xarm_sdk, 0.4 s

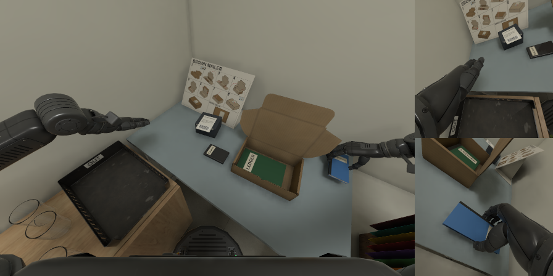R 391 -592 49, 1 1 -100, 58 82 2, 65, tips 15 8 125, 21 87 126, 4 88 125, -12 88 121, -28 85 109. L 394 264 192, -9 -12 -99, -99 15 7, 30, tips 55 -104 75, 26 -143 97, 4 -154 102, -18 -145 98, -40 -123 85. Base. Head 0 49. Camera 71 -2 586, 66 0 -75, 0 -100 0
right.set_servo_cartesian([390.7, -591.8, 48.6, 179.0, 0.1, 144.6])
right.set_gripper_position(571)
right.move_thumb(15.1, 8.4, 124.9)
right.move_index(21.0, 87.5, 125.8)
right.move_middle(4.0, 88.4, 125.4)
right.move_ring(-12.4, 87.7, 121.3)
right.move_little(-27.7, 85.3, 109.4)
left.set_servo_cartesian([394.1, 263.7, 192.0, 176.2, -7.8, -98.4])
left.set_gripper_position(263)
left.move_thumb(55.5, -103.5, 74.6)
left.move_index(26.5, -143.0, 97.1)
left.move_middle(4.0, -153.5, 102.2)
left.move_ring(-17.7, -144.7, 98.0)
left.move_little(-39.6, -122.9, 85.3)
base.move(0.0, 0.0, 0.0)
head.move(0.1, 48.7)

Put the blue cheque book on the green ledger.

right.set_servo_cartesian([364.1, -576.2, 143.6, 178.9, 0.2, 144.1])
right.set_gripper_position(441)
right.move_thumb(16.2, 37.3, 120.8)
right.move_index(20.6, 70.7, 124.8)
right.move_middle(4.1, 81.6, 124.3)
right.move_ring(-12.2, 85.6, 121.3)
right.move_little(-27.7, 85.7, 109.6)
left.set_servo_cartesian([393.7, 264.2, 192.1, 176.2, -7.8, -98.4])
left.set_gripper_position(260)
left.move_thumb(56.1, -103.9, 74.7)
left.move_index(26.5, -143.0, 97.0)
left.move_middle(4.0, -153.1, 102.6)
left.move_ring(-17.6, -144.5, 98.1)
left.move_little(-39.9, -122.5, 85.8)
base.move(0.0, -0.1, 0.0)
